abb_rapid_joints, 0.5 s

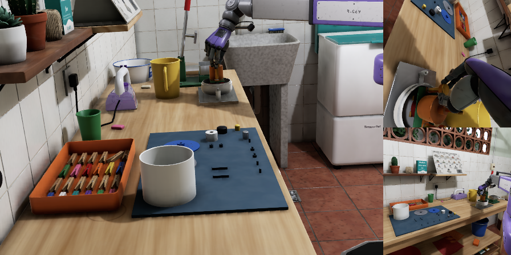R joints 73 90 222 35 -84 -109, 356 -666 145, 7 -28 -96, 88 47 -7, 18, tips 16 31 121, 24 64 123, 6 63 122, -8 31 75, -18 32 67. Torso joints 687. Base. Camera 1371 894 513, -47 -82 -32, -86 51 -6
MoveAbsJ [73.4,90.3,221.8,35.5,-83.6,-109.2], vmax, fine, tool0;
g_MoveTo 18.1;
Set_thumb [15.9,30.9,121.1];
Set_index [23.8,64.4,123.1];
Set_middle [5.9,63.5,121.8];
Set_ring [-8.4,30.5,75.1];
Set_little [-18.0,31.6,67.3];
Set_torso [686.6];
Set_base [0.0,0.0,0.0];

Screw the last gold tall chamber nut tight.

MoveAbsJ [69.7,90.2,162.3,22.1,-60.9,-67.1], vmax, fine, tool0;
g_MoveTo 2.3;
Set_thumb [16.4,45.0,116.1];
Set_index [22.4,56.5,120.8];
Set_middle [6.2,59.9,120.4];
Set_ring [-8.2,28.5,67.9];
Set_little [-16.2,31.3,59.5];
